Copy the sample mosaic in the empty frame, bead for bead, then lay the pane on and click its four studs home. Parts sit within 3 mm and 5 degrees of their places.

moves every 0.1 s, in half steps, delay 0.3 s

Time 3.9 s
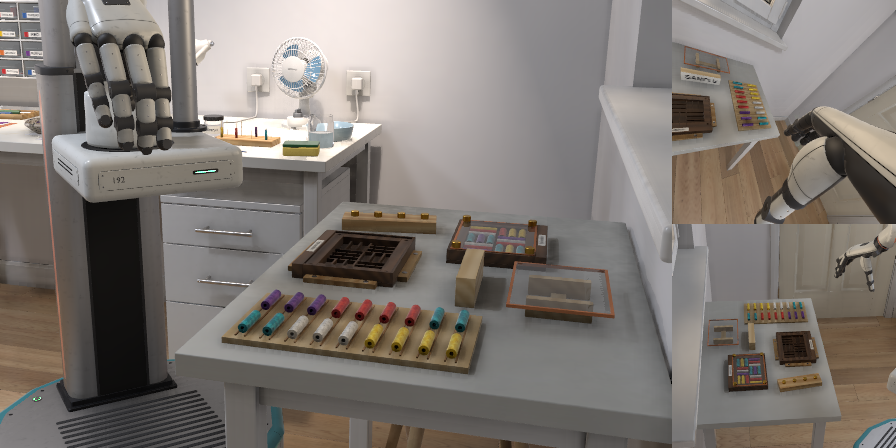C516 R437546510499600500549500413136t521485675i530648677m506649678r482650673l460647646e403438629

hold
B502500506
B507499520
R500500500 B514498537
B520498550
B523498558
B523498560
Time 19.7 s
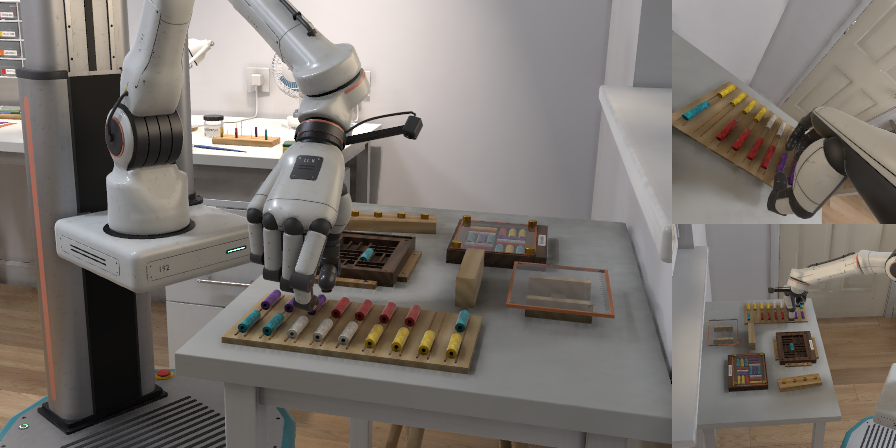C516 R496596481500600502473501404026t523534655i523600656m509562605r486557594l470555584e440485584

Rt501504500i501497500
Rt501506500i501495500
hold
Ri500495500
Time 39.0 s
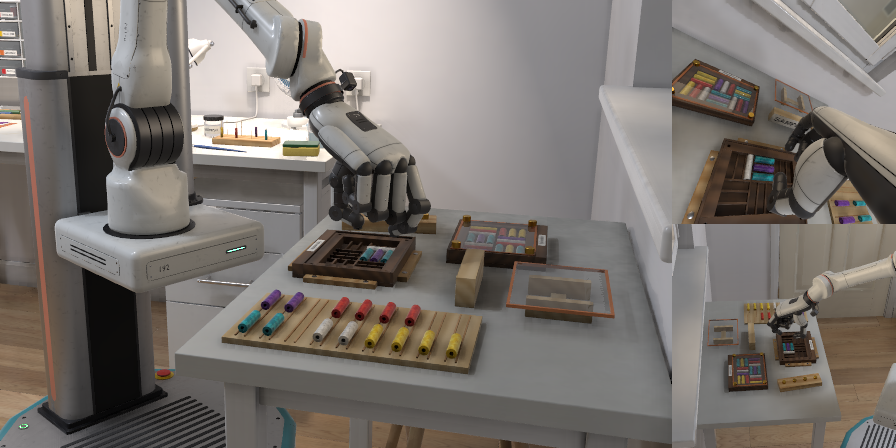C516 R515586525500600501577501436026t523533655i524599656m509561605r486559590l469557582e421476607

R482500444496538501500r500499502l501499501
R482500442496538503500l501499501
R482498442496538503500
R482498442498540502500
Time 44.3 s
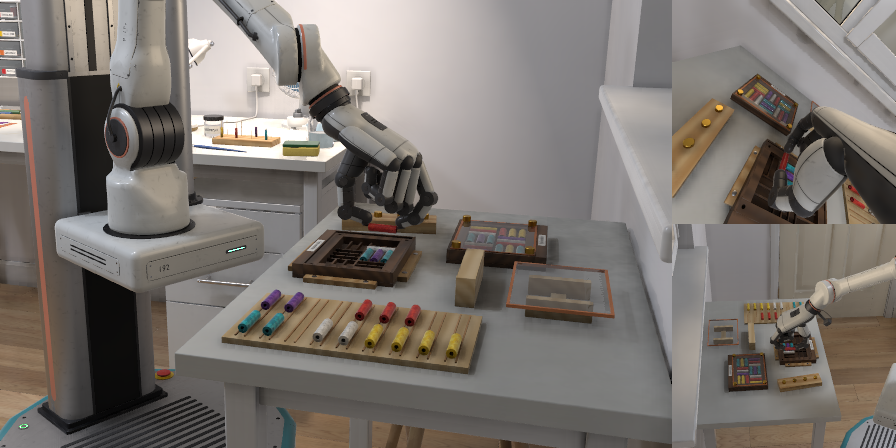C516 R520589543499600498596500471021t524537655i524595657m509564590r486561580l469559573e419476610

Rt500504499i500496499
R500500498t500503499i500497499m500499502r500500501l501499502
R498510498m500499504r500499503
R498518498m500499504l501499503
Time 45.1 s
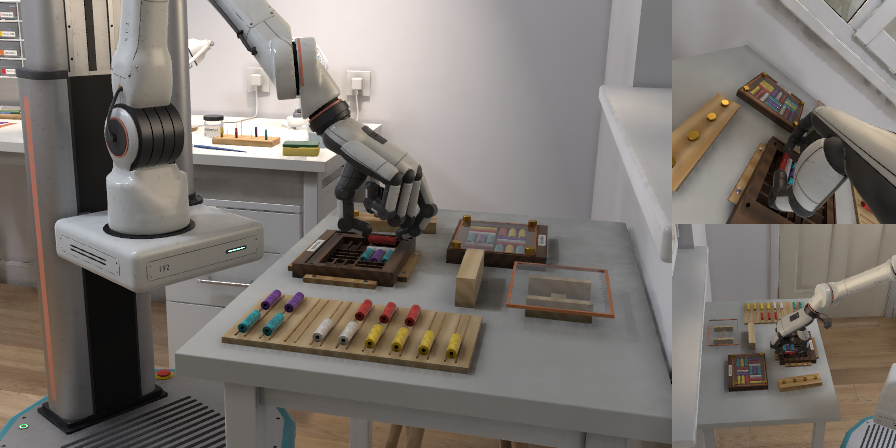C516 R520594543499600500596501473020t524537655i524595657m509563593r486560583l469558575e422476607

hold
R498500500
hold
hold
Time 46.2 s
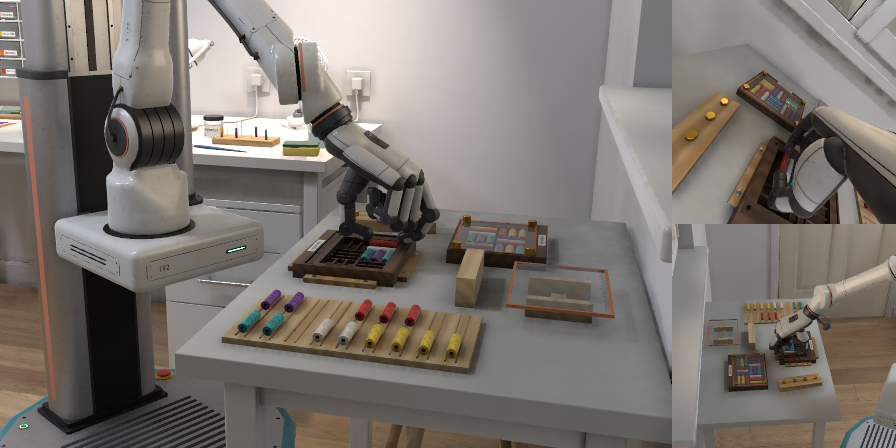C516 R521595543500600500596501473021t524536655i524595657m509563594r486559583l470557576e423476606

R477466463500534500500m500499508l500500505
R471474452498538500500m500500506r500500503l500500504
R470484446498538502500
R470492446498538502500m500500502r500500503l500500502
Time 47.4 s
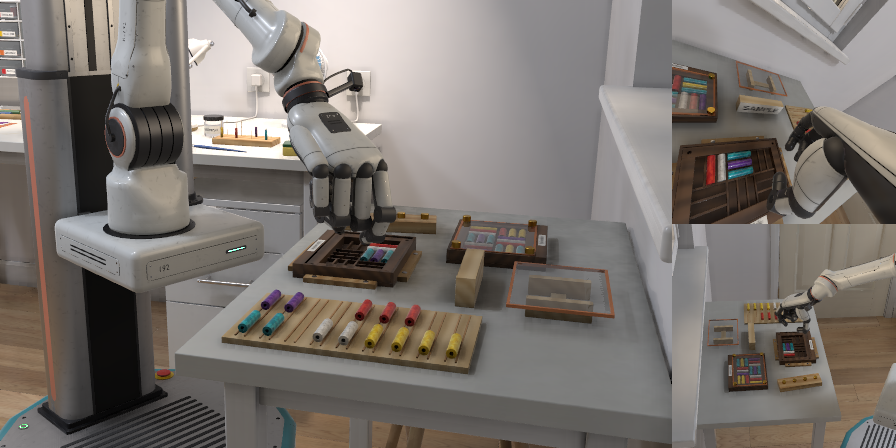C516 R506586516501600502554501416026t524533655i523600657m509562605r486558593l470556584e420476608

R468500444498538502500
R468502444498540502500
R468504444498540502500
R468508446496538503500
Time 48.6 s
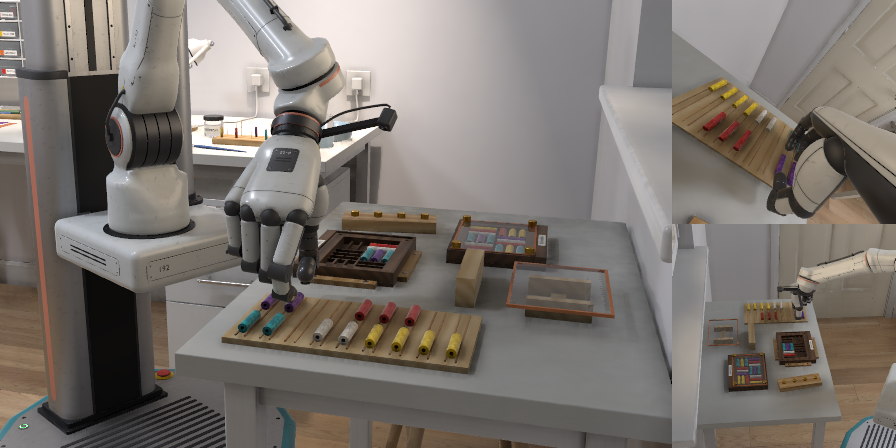C516 R489594484501600501474501403026t524533655i523600657m509562605r486557593l470556584e434482589

R498500502
hold
hold
Rt501507500i501495500
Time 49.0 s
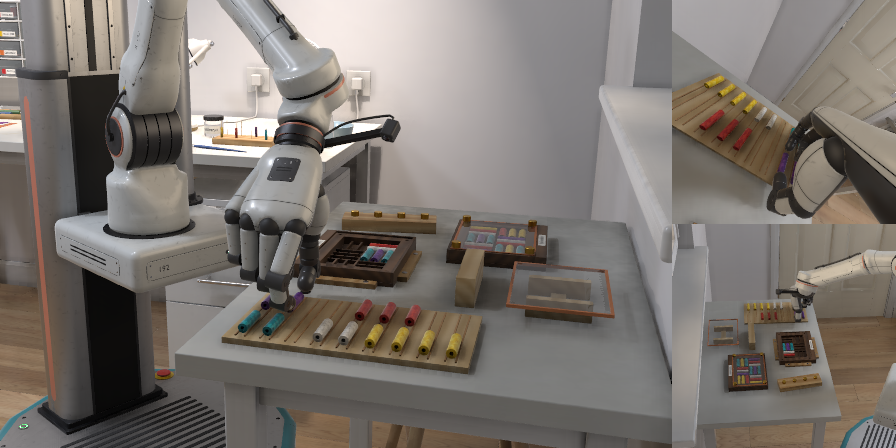C516 R489596483500600500472500404026t524533655i523600657m509562605r486557593l470556584e436482587

hold
Rt500505500i501495500
Rt499499500i500499500
Rt499499499i500498499
Rt500502498i500496498m500500496r500501497l500500497
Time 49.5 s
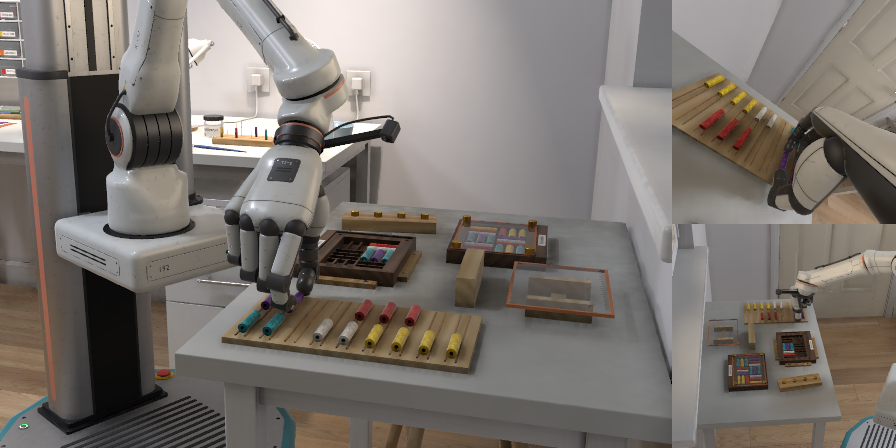C516 R489596483500600500472500404019t525539655i524596657m509562605r486557593l470556584e436482587

Rt501506498i501493498r500500496l501500496
Rm500500495r500500496
R498488502500498500500t500506498m500500495r499500496l501501496
R501472504500492500500t500505498i501495498r499500496
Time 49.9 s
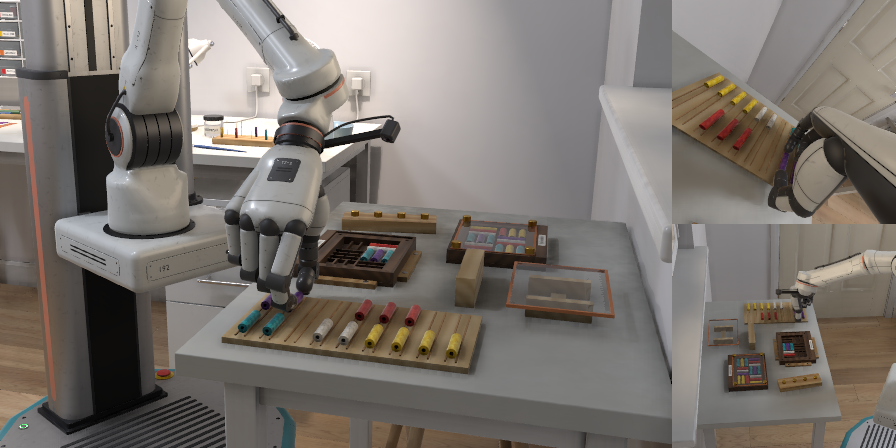C516 R489596483500600500472500404020t524537655i524595656m509562603r486558592l470556583e436482587

R506460513500482500500t500503499i501497499m500500496r500501496l501501497
R514458530500470500500i500497499m500500496r500501496l500501497
R521464546500464500500m500501497
R526476553500462498500i500496499m500501498r499502498
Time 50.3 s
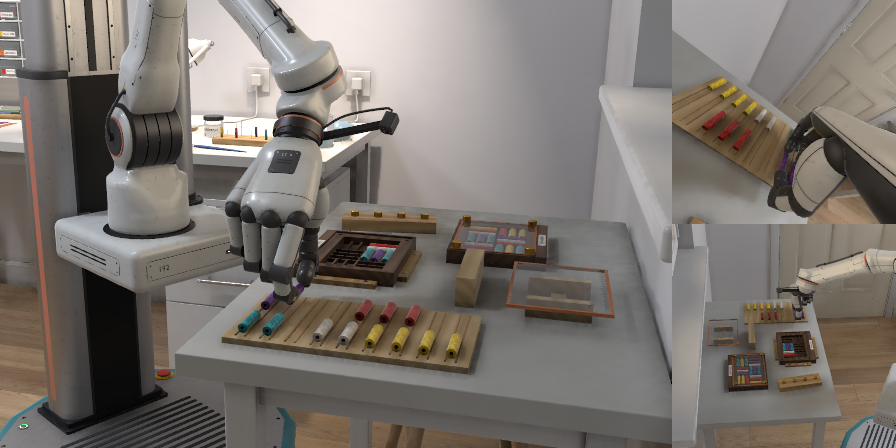C516 R489592484500600500477500403020t524537655i524595657m509562597r486557587l470557578e435482589

R528486557502462498500t500504498i501495498m500501498r499502498l500501498
R529492559502462500500t500505498m500501497r500502498l500501498
R529494559502462500500t500506498i501494498m500501497r500501497l500501498
R529498559502462498500r500501497l500501498
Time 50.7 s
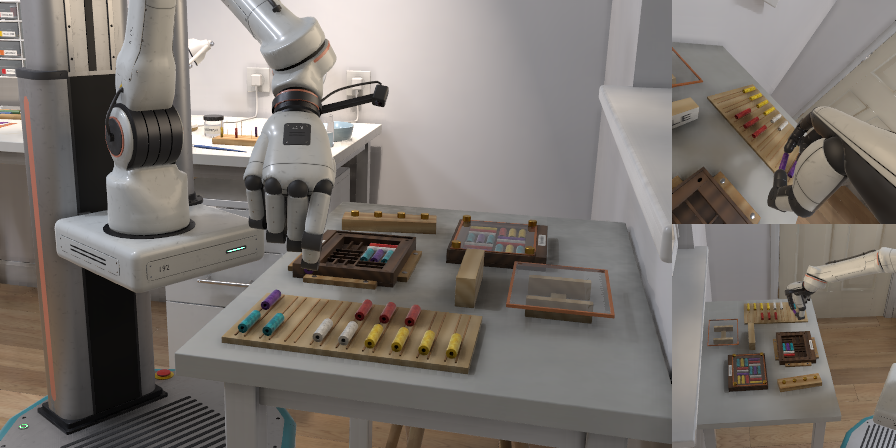C516 R494586494500600500504500400020t524537655i524595657m509563593r486559583l469558576e428478597

R529498559502462498500m500500499
R529498559502462498500m500500499
R531500558502462498500i501494497
R531500560502460498500
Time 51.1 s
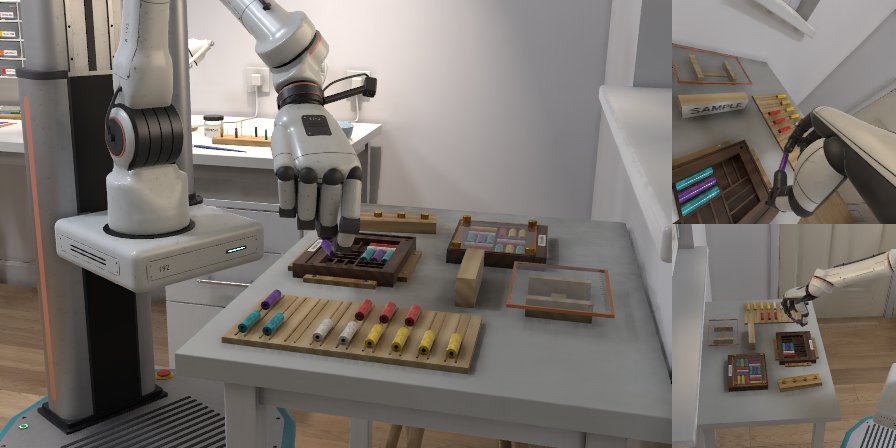C516 R501585507499600500532500405021t524537655i524595657m509564590r486560580l469559573e423476605

R529500561502460498500
R529500559504462497500
R531498558504462497500
R531498560504462499500
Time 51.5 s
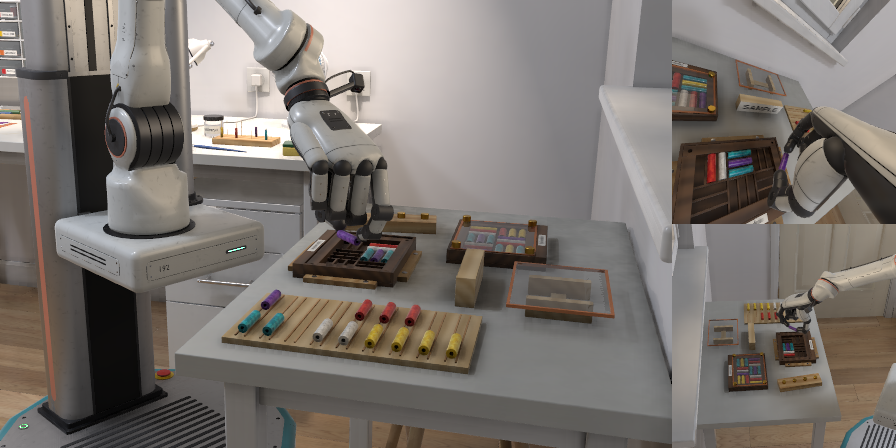C516 R507585520499600499559499419021t524537655i524594656m509564589r486560580l469559572e419476610

R531500560504462499500
R531500560504460497500
R531504558502460498500
R531510558502462498500
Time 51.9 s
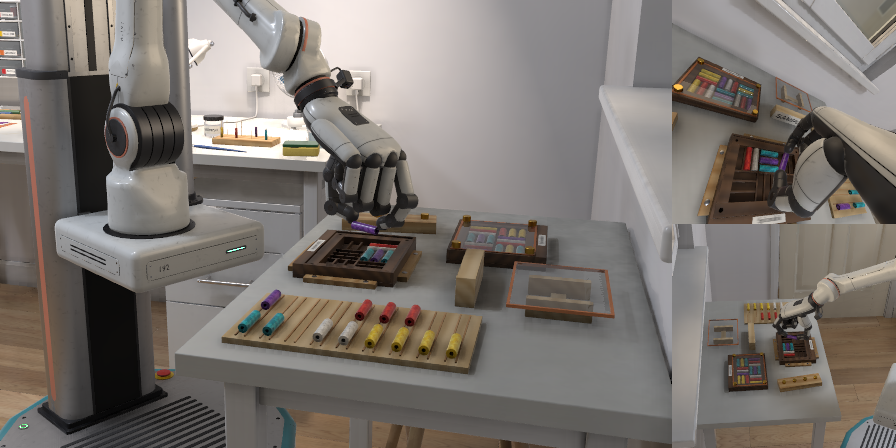C516 R514585533499600499579501439021t524537655i524594656m509564589r486560580l469559572e417475612

R523520547504466497500
R512528527504476497500
R506524511504486497500
R501512504
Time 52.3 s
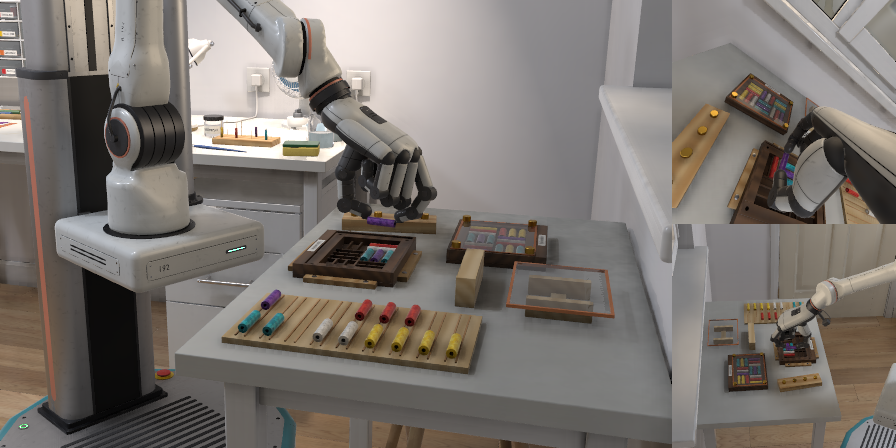C516 R520587545499600498594501465021t524537655i524594656m509564589r486560580l469559572e417475612

hold
Ri501495498r500501499
R500500500t499503499i500497499r500501500
R500506500m500499502r500500502l501499502
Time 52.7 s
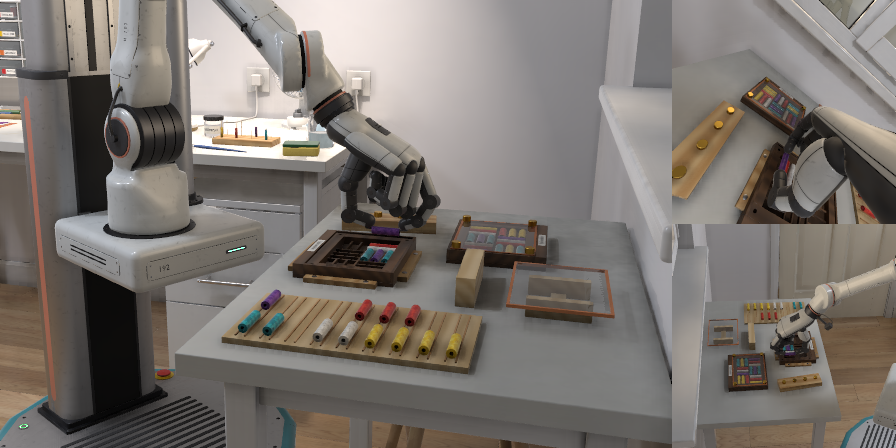C516 R521591547499600499596500474021t524537655i524594656m509564589r486560580l469559572e420476610

R498518498m500499504r500499503l501499503
R499520496m500499504r500499503l501499503
R504512497m500500503r500499502l501499502
R504504499
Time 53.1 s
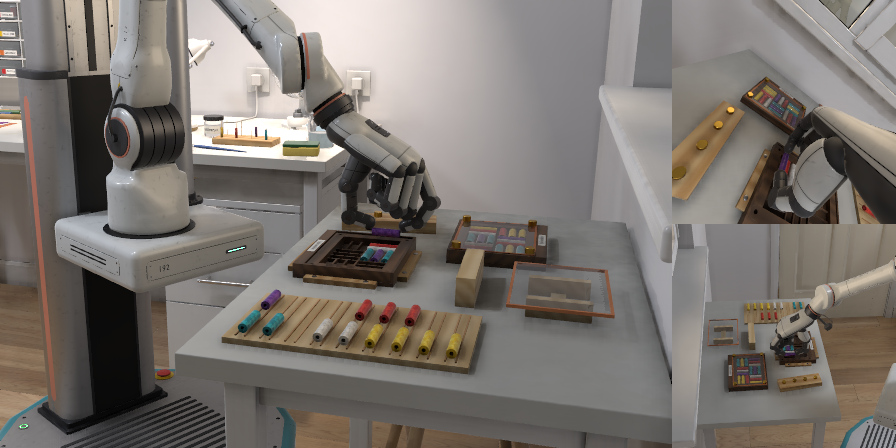C516 R521592547500600500596500474021t524537655i524595656m509563590r486561581l469559573e420476609

R500506500
Rt500505499
Rt500504499
Rt500505499
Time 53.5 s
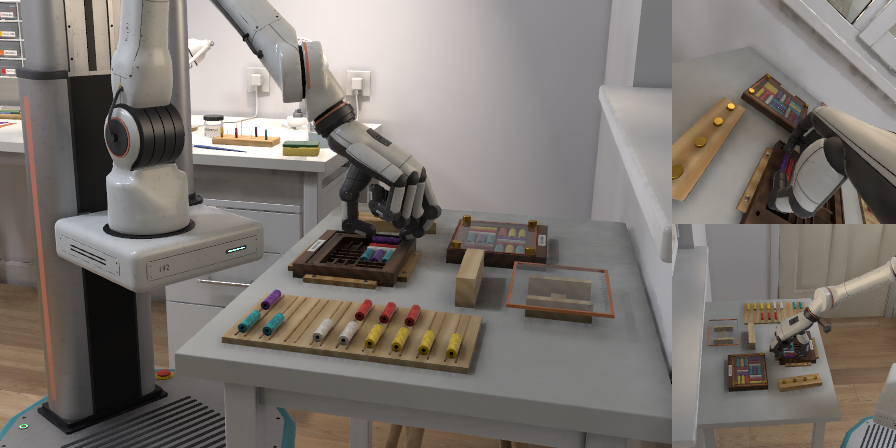C516 R522595547500600500596500473021t523536655i524594656m509563594r486559583l469558576e422476608

Rm500500499r499500499l500501499
Rt501506498i501497499m500500497r499501498l500501498
R500502500t500503499i500498499m500500499r500500499l500500499
Rt500499500i500499500m500500501r501500501l500499501
R500500500i500501500
Rt500498500i500502500r500500501
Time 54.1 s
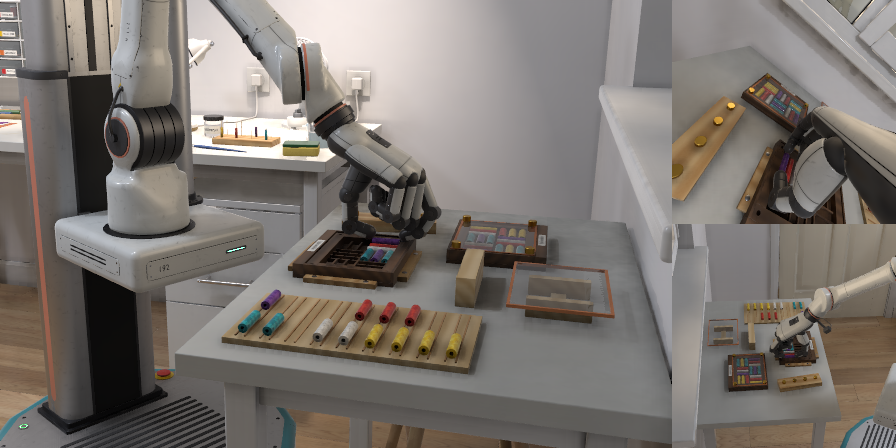C516 R522595547500600500596500473021t523536655i524594656m509563593r486560583l469558575e422476607

R498490498500502500500t499497500i499504500
R497472496500508500500t499496500i499504500
R493460481500518500500t500498500i500504501m500499504r500499503l501500502
R486460460500528500500t501500500i500502501m500499507l501498504
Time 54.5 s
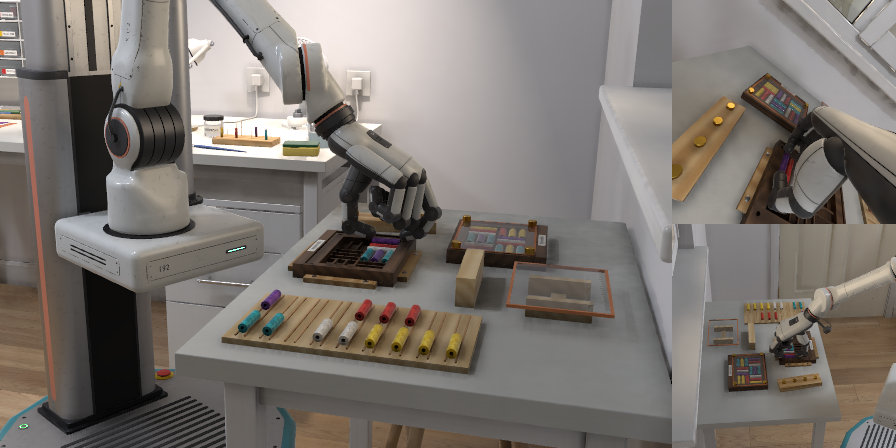C516 R522596547500600500596500473022t523535655i524594655m509563594r486560583l469557576e423476607

R482470442500532500500m500500508l501498504
R480480432500534500500t500501500m500500507r500500503l501498504
R478490430500536502500i500501500l501499503
R478494428498536502500r499500503
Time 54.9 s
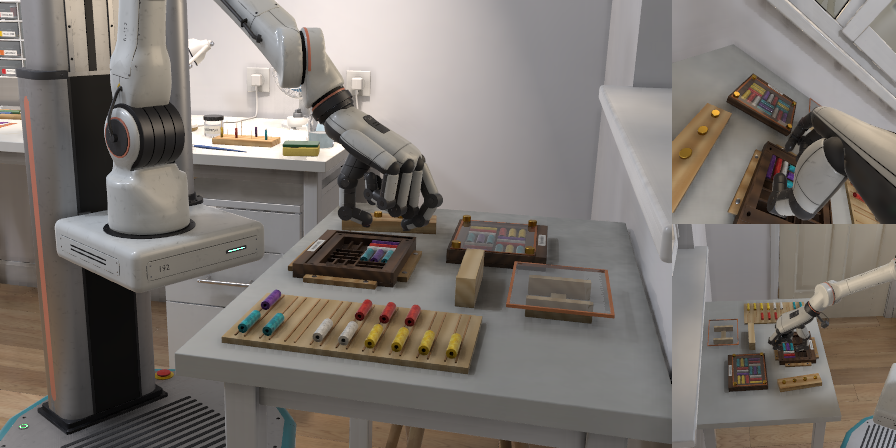C516 R521589542500600500592500461027t523532655i524599656m509562598r486559586l469557578e419476610

R478498428496534503500m500500501r499500503l500500502
R477498426496534503500
R477500426498536500500r500500503l500501502
R478498428498536500500r500499502
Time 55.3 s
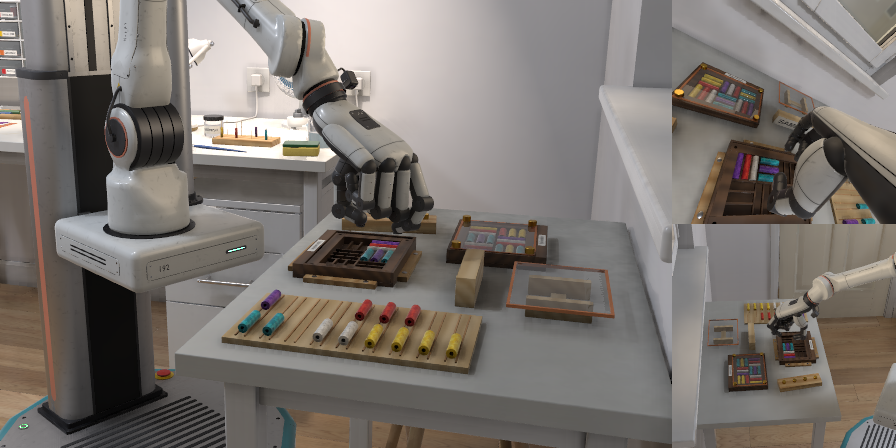C516 R516586527500600502578501438027t523533655i524600657m509562605r486558589l470555582e421476608

R478498428496536503500r500499502
R478500428496534503500
R476500429496534503500
R476500429498536502500
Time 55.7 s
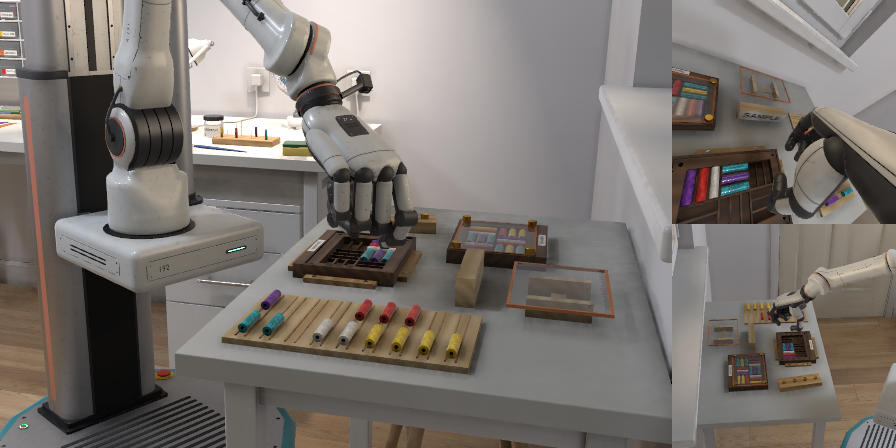C516 R512586511501600502559501419027t523533655i524600657m509562605r486558593l469555584e425477603

R478498428498536500500
R478498428496536501500
R478500428496536503500
R478500430498534502500
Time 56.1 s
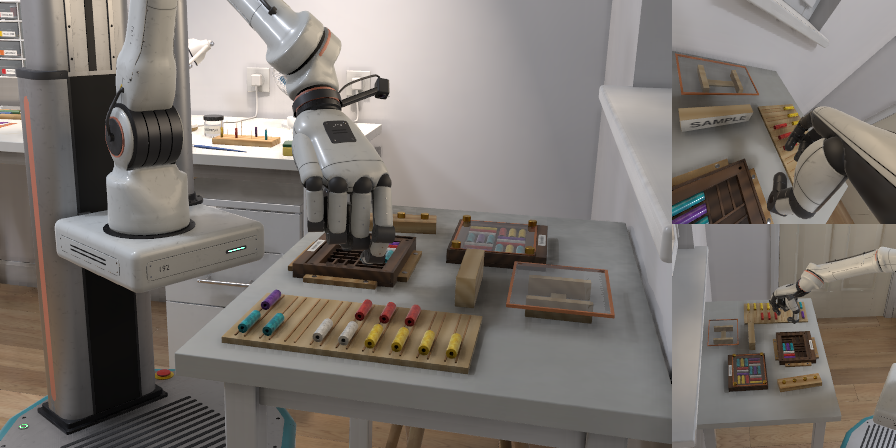C516 R508586495500600502535501406027t523533655i524600657m509562605r486557593l469556585e430479596

R478502430498534502500
R478506430498536502500
R481518434496536503500
R481530438496536503500
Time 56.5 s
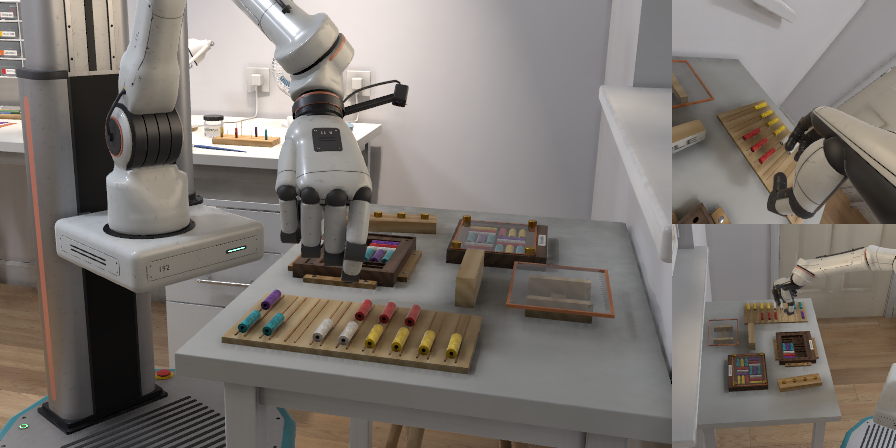C516 R503586479501600502509501400027t523533655i524600657m509562605r486557593l469556585e436483587

R486538456498528500500
R491540477498518500500
R497532494498510502500
hold
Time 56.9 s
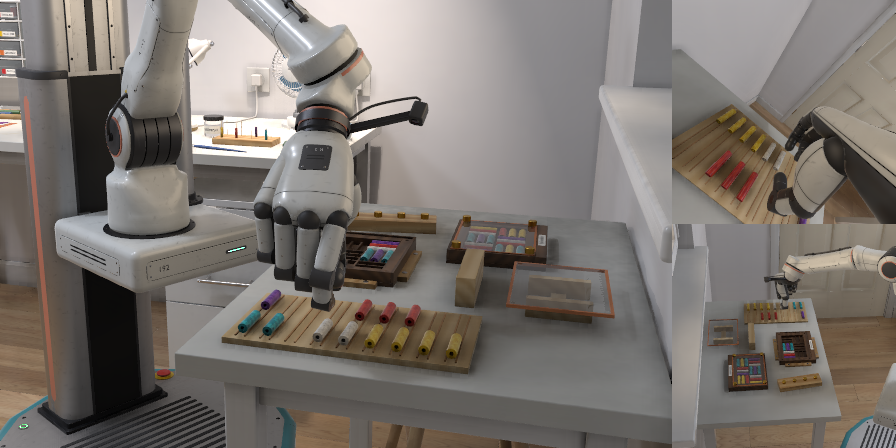C516 R499590465500600501482501402027t523533655i524600657m509562605r486557593l469556585e442489576

R498502502
hold
hold
Rt501507500i500495500
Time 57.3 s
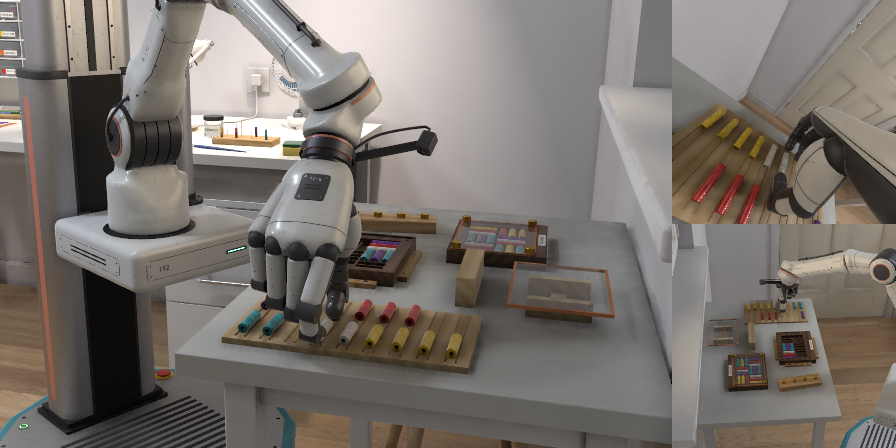C516 R498596461500600501473501404027t523533655i524600657m509562605r486557593l469556585e445493572

hold
Ri500495500
Rt500498500i500499500
Rt500500499i501497499m500500499r500500499l501500499
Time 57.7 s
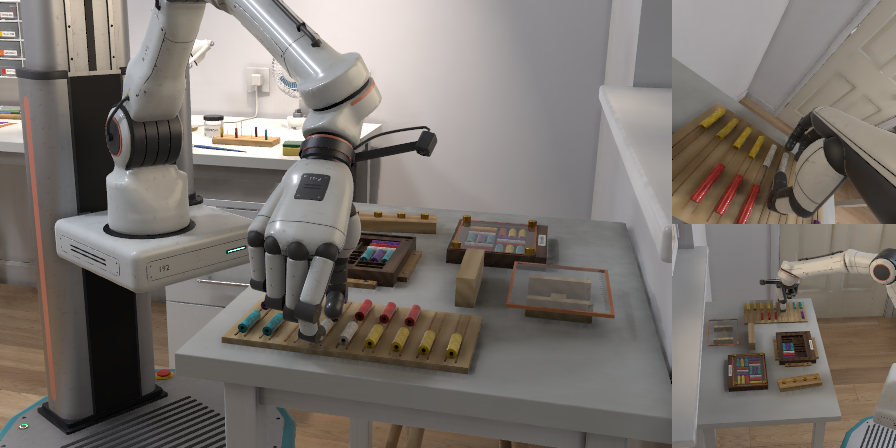C516 R498596461500600500473500404022t524536655i524597657m509562605r486557593l469556585e445493572

Rt500503498i501495498m500500496r500500496l501501496
Rt500503499i500497499m500499495
Rt500505499i500496499m500500495r500500496l501500496
R500490502500498500500t500504499m500500495r500500496l501501497
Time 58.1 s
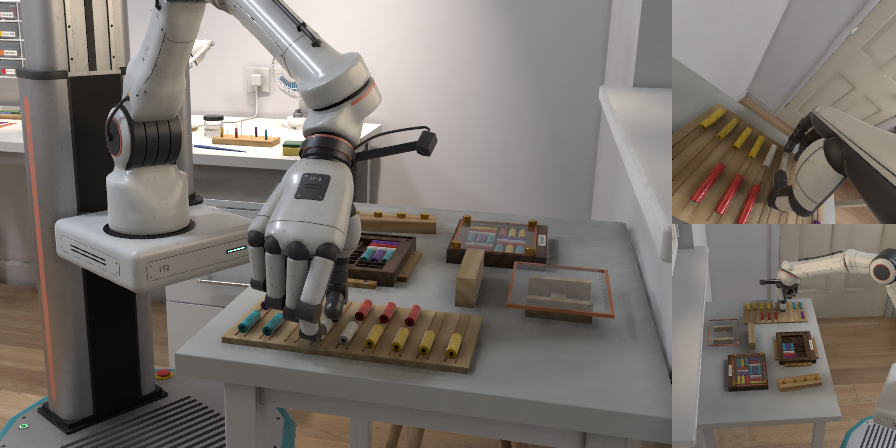C516 R498596461500600500473500404020t524537655i524595656m509562605r486557593l470556584e445493572

R501474504500492500500t500503499i500497499m500500496r500501496l500501497
R502462512500484498500m500500496r500501496l500501497
R504460528500472498500m500501498r500501497
R510464543500464500500m500501498r500501498
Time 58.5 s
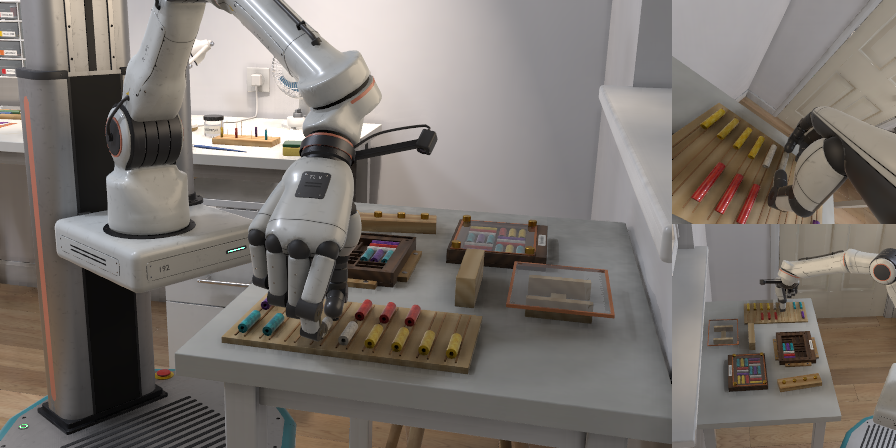C516 R498595462500600501474500403020t524537655i524595657m509562598r486557587l470557579e445493572

R514472553500462500500t500504499i500496499m500501498r500502498l500501498
R516484556500462500500i501495498m500501497r500501498l500501498
R514490559500462498500t501505498m500501497r499501497l500501497
R514494559502462498500t501506498i501494498m500501497r499501497
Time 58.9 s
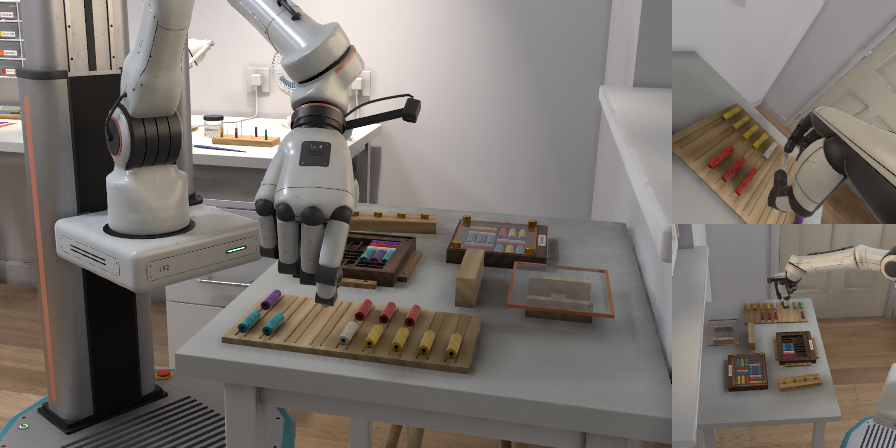C516 R500587469499600500496500400020t524537655i524595657m509563594r486559584l469557576e440487579

R514496557502462498500
R516498556502462498500t500506498m500500498r500501498l500501499
R514498559502462500500r500501499
R515498561504462499500
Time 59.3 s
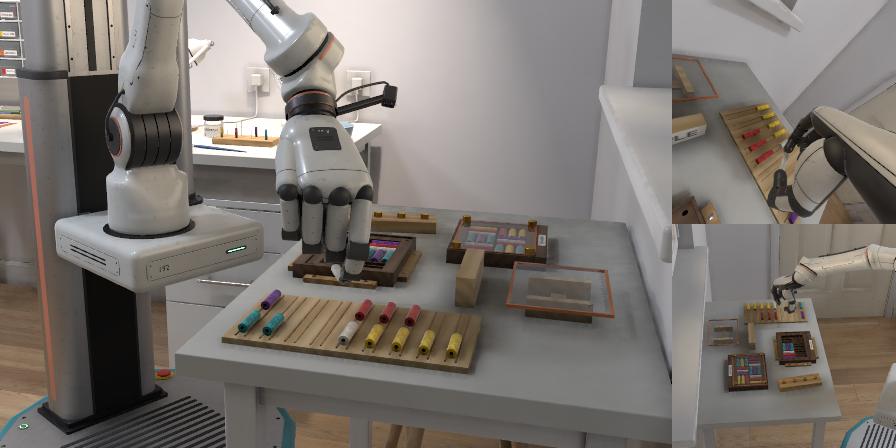C516 R503585481499600499526499403021t525537655i524595657m509564591r485560581l469559573e434482588

R515498561504462497500
R517498560502462498500
R516498558502462498500
R517500560504462497500
